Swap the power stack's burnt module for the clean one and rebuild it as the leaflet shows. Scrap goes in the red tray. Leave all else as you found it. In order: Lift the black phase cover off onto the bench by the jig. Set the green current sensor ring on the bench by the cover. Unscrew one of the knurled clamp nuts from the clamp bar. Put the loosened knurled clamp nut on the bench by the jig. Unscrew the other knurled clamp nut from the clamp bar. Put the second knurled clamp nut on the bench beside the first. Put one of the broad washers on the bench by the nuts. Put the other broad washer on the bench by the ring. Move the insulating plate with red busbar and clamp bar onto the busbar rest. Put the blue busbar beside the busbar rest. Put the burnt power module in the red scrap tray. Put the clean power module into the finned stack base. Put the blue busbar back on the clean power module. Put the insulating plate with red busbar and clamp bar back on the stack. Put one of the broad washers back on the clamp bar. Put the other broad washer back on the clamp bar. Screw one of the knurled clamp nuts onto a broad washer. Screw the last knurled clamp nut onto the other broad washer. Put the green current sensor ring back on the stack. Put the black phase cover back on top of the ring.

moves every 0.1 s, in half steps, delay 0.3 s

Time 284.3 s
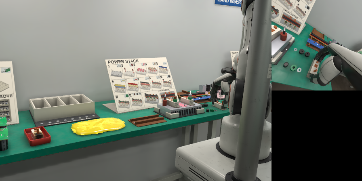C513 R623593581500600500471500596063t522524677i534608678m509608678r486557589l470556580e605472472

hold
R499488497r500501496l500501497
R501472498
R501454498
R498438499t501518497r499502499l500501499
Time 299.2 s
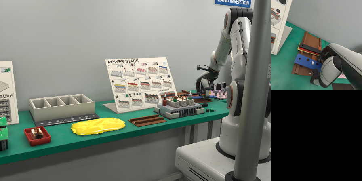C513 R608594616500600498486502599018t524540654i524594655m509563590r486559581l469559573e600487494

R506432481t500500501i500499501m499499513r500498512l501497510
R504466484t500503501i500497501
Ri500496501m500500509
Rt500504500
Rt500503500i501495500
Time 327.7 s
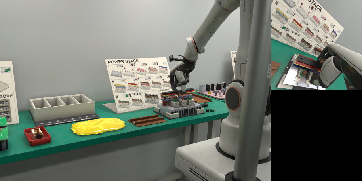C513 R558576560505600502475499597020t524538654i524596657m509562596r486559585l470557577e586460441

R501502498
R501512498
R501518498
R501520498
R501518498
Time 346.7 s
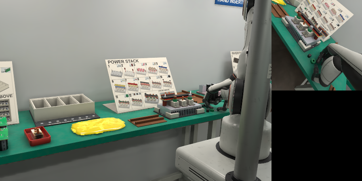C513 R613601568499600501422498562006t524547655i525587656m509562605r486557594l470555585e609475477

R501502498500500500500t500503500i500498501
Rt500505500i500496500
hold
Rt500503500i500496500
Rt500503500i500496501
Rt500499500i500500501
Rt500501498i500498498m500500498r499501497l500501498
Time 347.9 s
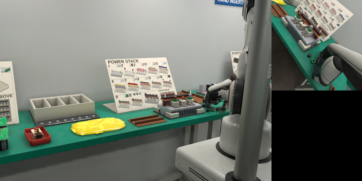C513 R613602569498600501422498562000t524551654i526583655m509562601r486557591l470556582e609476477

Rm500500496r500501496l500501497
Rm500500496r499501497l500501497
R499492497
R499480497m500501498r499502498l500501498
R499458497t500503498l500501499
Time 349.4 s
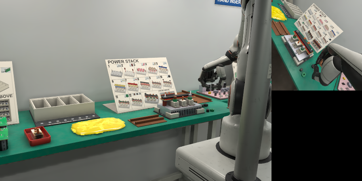C513 R602571569498600502418498558000t524551655i525582657m509562596r486559585l470557577e601468465

R423506503499488502500t500502499m500500501r500500501
R449512503501492503500t500503499i500497498
R476518501i500496498r499500500
R494514498t500504498m500500499r500500499l500500499
Rt500503499i500497499
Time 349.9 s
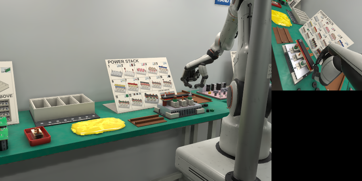C513 R579571571499600500412499547000t524551655i526582657m509562595r486559585l470557577e595467466

R501498498500500500500m500500501l501500500
Rr500500501l501500501
hold
hold
hold
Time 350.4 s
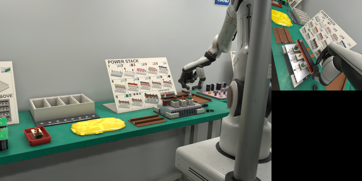C513 R577573571498600501411498546000t524551655i525582657m509562595r486559584l470557576e594468467

hold
R504500502
R504502502
R502506501
R501508498
R501508498
R501508498
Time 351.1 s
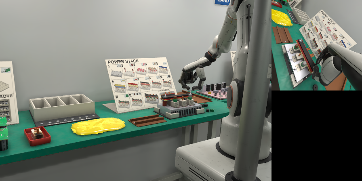C513 R578574572498600501411498546000t524551655i525582657m509562596r486559585l470557577e595468468

R499508497
R499510497
R501508498
R501506498
hold
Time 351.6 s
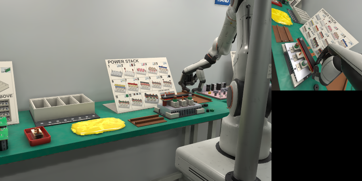C513 R578577572498600501411498546000t524551655i525582657m509562596r486559585l470557577e595469469

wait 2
R501500498t500501499i500498499
Rt500501500i500499500
Rt500499500i500501500
Rt500498500i500502500
Rt500496500i500504500m500500501r500500501l500500501
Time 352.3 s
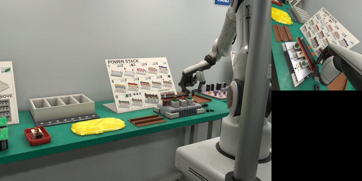C513 R578578572498600501411498546000t524551655i525582657m509562596r486559585l470557577e595469470

Rt500496500i499504500m500499504r500498504l500499502
Ri499502499m500499507r500498505l500499502
Ri500501499m500500507r500498504l500500502
R498486499t500494499i499505499m500500503r500500503l500500502
R500474500t500493500i499507500m500501503r500500503l500500502
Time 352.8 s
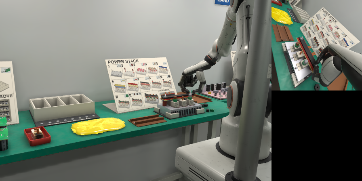C513 R578578572498600501411498546005t524548655i525586657m509562597r486559587l469557578e595469470

R504466500500504500500l500500502
R508466501500510500500i500502500l501500502
R514472508500522500500l501500502
R525482512500536500500
R533492515501546498500l500499501
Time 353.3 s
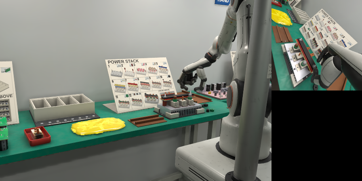C513 R578574572498600501412498547016t524540655i524593657m509562605r486557593l469556582e595468468

R536496519503552499500l500499501
R537498521503554499500
R537502519501552498500
R537510519502554496500
R536524519503552497500
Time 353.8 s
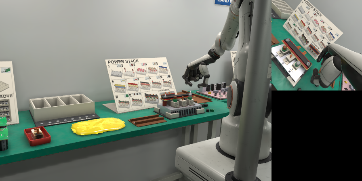C513 R585570576498600501433498575017t524540655i524594657m509562605r486557593l469556584e594465462

R530544516503546497500
R526566515502540496500
R518580509502528496500
R509582504503516497500
R504568500
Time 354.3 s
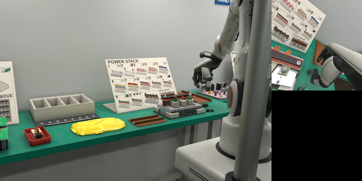C513 R595575581498600501476498597017t524540655i524594657m509562605r486557593l469555584e593465460

R501546498
R501520498
hold
hold
hold
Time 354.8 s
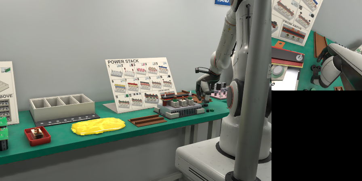C513 R598594583500600502490498600017t524540655i524594657m509562605r486557593l469555584e594468469

hold
R499510497
R502522496498502499500
R502528496
R501522498
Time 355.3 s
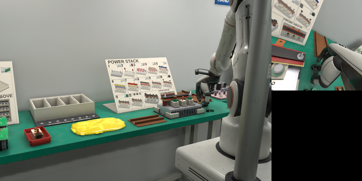C513 R598595583500600503490497600017t524540655i524594657m509562605r486557593l469555584e594469469

R501512498
hold
hold
hold
Rt500505500i500495500
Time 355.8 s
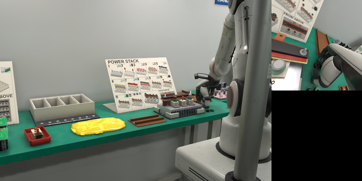C513 R598601583500600501491499600017t524540655i524594657m509562605r486557593l469555584e594470472

hold
Ri500495500
Rt501502500i501495500
Rt500498499i500499499
Rt500500498i500498498m500500498r499500499l501500499
Rt501503498i501496498m500499495r500500496l501501496
Rt501505498i501496498
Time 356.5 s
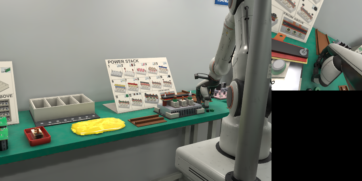C513 R598601583500600502491499600010t524544655i525589657m509562605r486557593l469555584e594470472

Rt501506499i501495499m500500495r500500496l501501496
Rm500500495r500500496l501501497
Rm500500496r500500496l501501497
Rt500506498i500494498m500500496r500501496l500501497
Ri501494498m500500496r499501496l500501497
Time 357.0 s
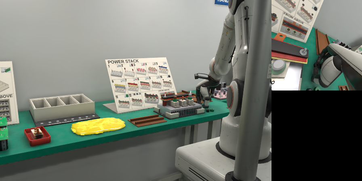C513 R598601583500600502491499600009t525544654i525587656m509562600r486557589l470556580e594470472

R498488499m500500496r499501496l500501497
R498468499m500501496l500501497
R498442499r500502497
R497418497
R490404492i501494497m500501499r500502499l500500499
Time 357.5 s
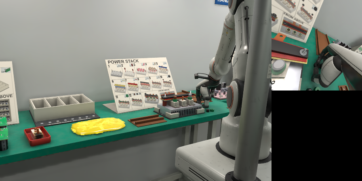C513 R598600583500600501491499600008t524544654i525587657m509562593r486558583l470558575e594470472

R481400488499502502500r499502499
R469414481500504500500
R453436472498504499500
R437464464498506499500
R421484455498508499500
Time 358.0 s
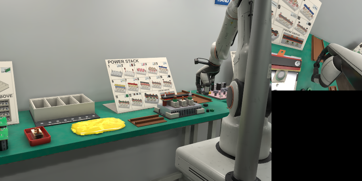C513 R596579582500600502492498600009t524545654i525587656m509564590r486560580l469559572e592465459

R412496451498508499500
R408498450497508501500
R411498449499508502500
R409500448499508502500
R411500449498508499500
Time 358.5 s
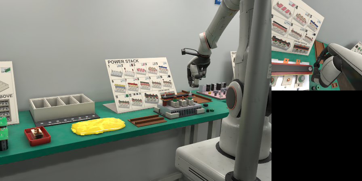C513 R577570572501600502499498600009t524545654i525587656m509564589r485561580l469559572e587461445

R409500448497508501500
R412500451499508502500
R423504456497506501500
R442510468497504501500
R469518481
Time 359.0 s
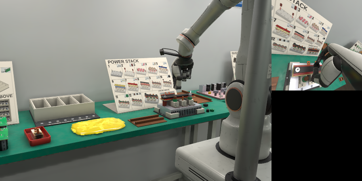C513 R553569558501600503507497600009t524545654i525587656m509564589r485561580l469559572e586460436

R489518491497502501500
R497510497
hold
R503500499499498502500
hold
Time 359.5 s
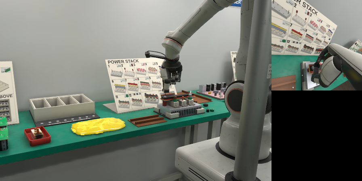C513 R540573551501600502511498599009t524545654i525587656m509564589r485561580l469559572e584460437

hold
R500498500
hold
hold
hold
Rt502506499
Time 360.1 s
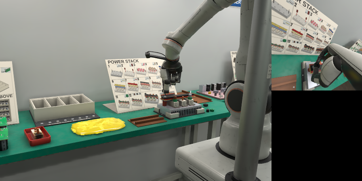C513 R540573550500600502511498599009t524545654i525587656m509564589r485561580l469559572e584460437

hold
R504500500
hold
hold
hold
hold
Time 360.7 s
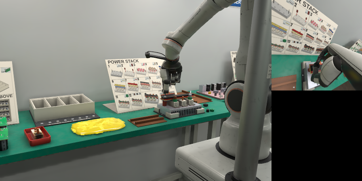C513 R540573551500600502511498599009t525544655i525587656m509564589r485561580l469559572e584460437

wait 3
R503498497500502500500
R505502498
R503506499
R503508499
R501508498
R501508498
R500508500
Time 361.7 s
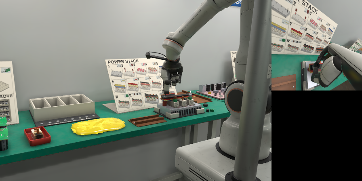C513 R540574550500600502512498599009t525544655i525587656m509564589r485561580l469559572e584460437

R500508500
R503508499
R503506499
hold
hold
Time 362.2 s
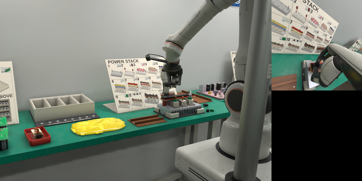C513 R540576550500600502511498599009t525544655i525587656m509564589r485561580l469559572e584460438

R498498499t500504498i500495498
R498496499t500501499i500498499
R498496499t500499500i500501500
hold
Rt500498500i500502500
Rt500497500i500502500
Rt500494500i500506500m500499502r500499502l500499502
Rt499490501i499510499m500499508r501496505
R493498491t499493500m500499508r500497509l501498507
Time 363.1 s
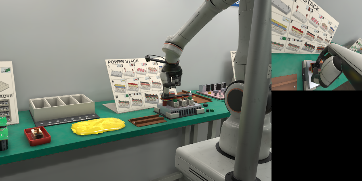C513 R540577550500600502511498599012t525543655i525589657m509564589r485561580l469559572e583460439

R473498470i499505500m499500509r500499506l501499504
R469500464m499500508r500500504l502497505
R493500484r500500503l501498504
R521502502m500500503r500500503
R536500502r500500503l500500503
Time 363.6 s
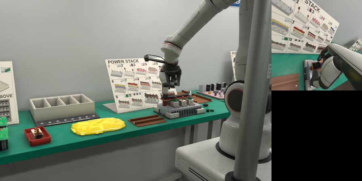C513 R537577548500600502512498599026t524533655i524600656m509562599r486557588l469557578e584460437

R540500492i499497499m500500501r500500503
R536500480l501501502
R526500495i500494499
R518498552
R507500583500500500500i500496499
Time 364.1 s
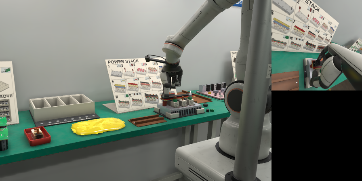C513 R540577546500600502511498599029t524533655i523604657m509562605r486557593l469555583e585460435

R493500553i500501500
R482498508
R471496497
R467498506t505504499i500501500
R470498520t506504499
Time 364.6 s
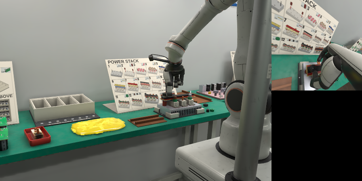C513 R544577555500600500511500599029t521530655i524598656m508562605r486557594l470556584e583460442

R476498505t506506498
R479500451t503508497
R491500416t500505498
R510498450t498499500
R525500493
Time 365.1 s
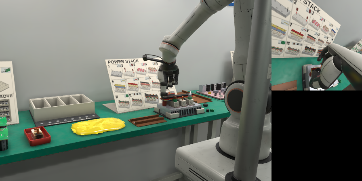C513 R536577556500600502511498599029t525531655i524600656m508562605r486557594l470556584e581461444

R535502503
R540500492t499499501
R534500479i499496500
R526500493i499495499
R518500551i501493498
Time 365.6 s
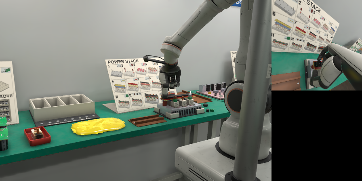C513 R538577547500600502511498599027t524534654i524603657m508562605r486557594l470556584e585460436

R507500583
R493500549i500501500
R480498507
R471496497
R467498506t504503499
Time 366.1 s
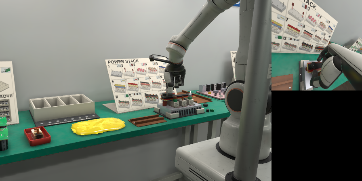C513 R544577554500600501511499599026t523533655i524598656m508562605r486557594l470556584e583460440

R471498518t505504499
R476498505t506506498
R481498451t503507498
R491500416t501505498
R508498447t498500500
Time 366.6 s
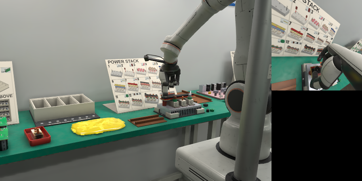C513 R538577556500600502511498599031t523528656i524600656m508562605r486557594l470556584e581461444

R525500493t498498501
R535502503t498498501
R538500492
R535500477t499499500i499497499
R526500493i500495499
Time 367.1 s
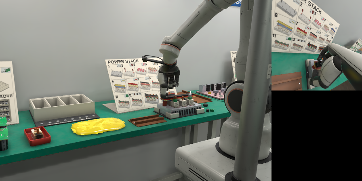C513 R537577546500600503511497599026t524534654i524602657m508562605r486557594l470556584e584460436

R518498552i501494499
R507500585i500496499
R493500549i500501500
R480498507
R471496497
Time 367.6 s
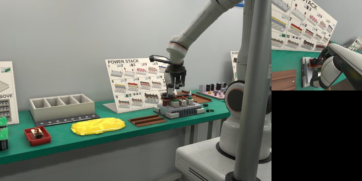C513 R544577549500600502511498599027t523533655i524599656m508562605r486557594l470556584e585460436

R467498506t505503499
R471496518t506504499
R479498526
Rt502507498
R500498506t500507498
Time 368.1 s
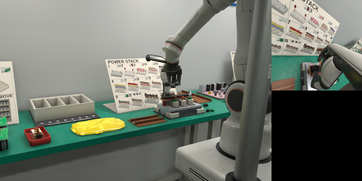C513 R539577555500600501511499599031t520529656i524600656m508562605r486557594l470556584e582461443

Rt499507498
Rt498506498
R501498481t497505499
R494498431t496504499
R496498410t495501500
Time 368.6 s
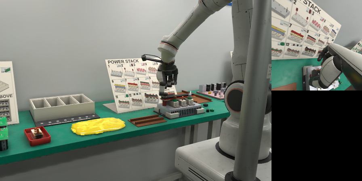C513 R536577558500600502512498599027t527533654i524600656m508562605r486557594l470556584e580461446

R508498447t498497501
R523502492t500496501
R536504502t501496501
R540502492i499497500
R534500479
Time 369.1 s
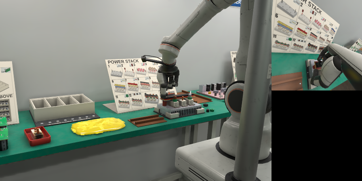C513 R535577546500600503511497599024t523537654i524602657m508562605r486557594l470556584e584460436

R526500493i500495499
R518500552
R507500583
R492500551i500501500
R481496505
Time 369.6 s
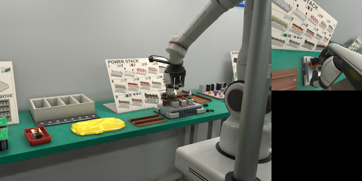C513 R544577545500600502511498599027t523533655i523601657m508562605r486557594l470556584e586460433

R471494497
R467498506t504503499
R468498520t506504499
R474498505t506506498
R479498451t503508497
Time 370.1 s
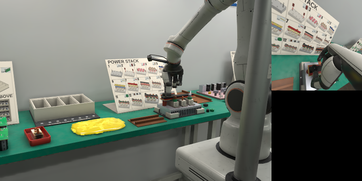C513 R541577555500600501511499599030t519530655i524600656m508562605r486557594l470556584e582461442

R491500416t501506498
R508498449t498500500
R523500492t498498501
R535502503t498497501
R540500492
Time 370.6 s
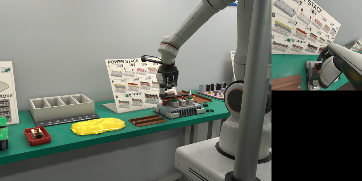C513 R535577547500600502511498599024t526536653i524600656m508562605r486557594l470556584e583460438

R535498477i499497499
R526500493i500495499
R518500552
R507500585
R492500551i500501500
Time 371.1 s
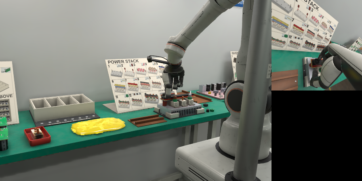C513 R542577545500600502511498599029t524533654i523604657m508562605r486557594l470556584e586460434

R480496507
R471494497
R467496506t504503500
R469496518t505504499
R474498505t506506498
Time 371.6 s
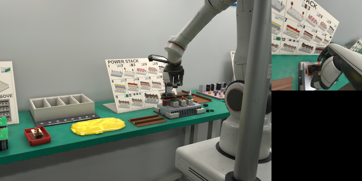C513 R543578555500600501511499599029t520531655i523600656m508562605r486557594l470556584e582461442

R479500451t503508497
R491500416t501506498
R507498451t499500500
R524500495t498498501
R536502502
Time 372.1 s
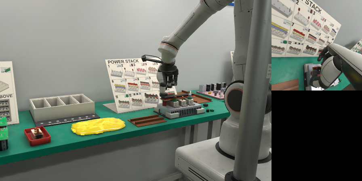C513 R535578552500600502511498599026t525534654i523600656m508562605r486557594l470556584e581461441

R539500490
R534500479i499497500
R526500495i500495499
R518498552i501494499
R507500583
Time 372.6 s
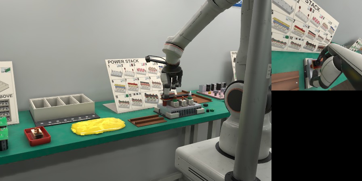C513 R540577546500600502511498599028t524534655i523604657m508562605r486557594l470556584e585460435

R493500549i500501500
R481498505
R469494496
R467496506
R469496518t506504499
